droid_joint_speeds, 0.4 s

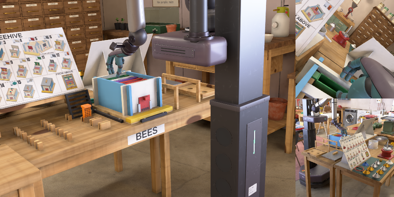R joints -15 55 -12 118 0 -44 13, 555 36 156, 26 0 -97, 97 0 26, 30, tips 15 24 124, 24 69 125, 7 70 125, -10 40 66, -21 39 60. Torso joints 813. Base. Camera -789 969 501, 74 -62 -28, -65 -76 -5

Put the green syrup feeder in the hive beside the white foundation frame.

[0.00, -0.05, 0.00, 0.02, -0.01, 0.03, 0.00, 0.69, 0.000, 0.000, 0.000, 0.000, 0.000, 0.000, 0.000, -0.003, 0.000, 0.000, 0.000, 0.000, 0.000, 0.000, 0.000, 0.000, 0.000, 0.000, 0.000]
